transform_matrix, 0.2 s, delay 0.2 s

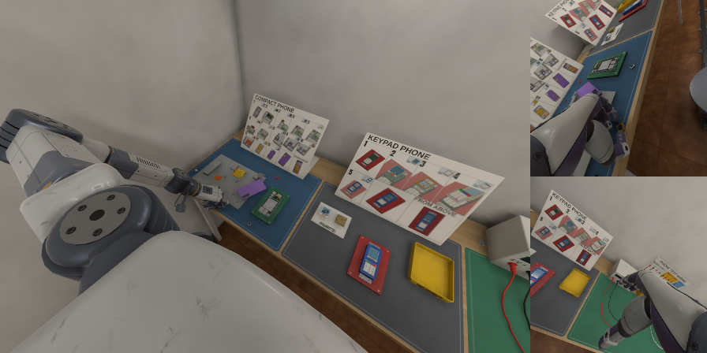R 405 -425 1271, 0 0 -100, 100 0 0, 96, tips 15 -12 123, 21 106 124, 4 106 125, -13 107 122, -28 104 102. L 287 462 855, -1 1 -100, -74 67 1, 10, tips 18 -29 106, 18 -65 108, 6 -44 74, -10 -40 66, -22 -39 60. Head 39 50. Camera 110 48 1544, 50 40 -77, 62 -78 0
right matrix: -0.001 1.000 0.000 0.405 1.000 0.001 0.000 -0.425 0.000 0.000 -1.000 1.271; gripper: 0.096; thumb: 0.015 -0.012 0.123; index: 0.021 0.106 0.124; middle: 0.004 0.106 0.125; ring: -0.013 0.107 0.122; little: -0.028 0.104 0.102
left matrix: -0.667 -0.745 -0.007 0.287 -0.745 0.667 0.009 0.462 -0.002 0.012 -1.000 0.855; gripper: 0.010; thumb: 0.018 -0.029 0.106; index: 0.018 -0.065 0.108; middle: 0.006 -0.044 0.074; ring: -0.010 -0.040 0.066; little: -0.022 -0.039 0.060
head: 0.673 0.873

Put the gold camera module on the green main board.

right matrix: -0.001 1.000 0.000 0.405 1.000 0.001 0.000 -0.425 0.000 0.000 -1.000 1.270
left matrix: -0.667 -0.745 -0.007 0.288 -0.745 0.667 0.009 0.462 -0.002 0.012 -1.000 0.853; gripper: 0.011; little: -0.021 -0.039 0.059
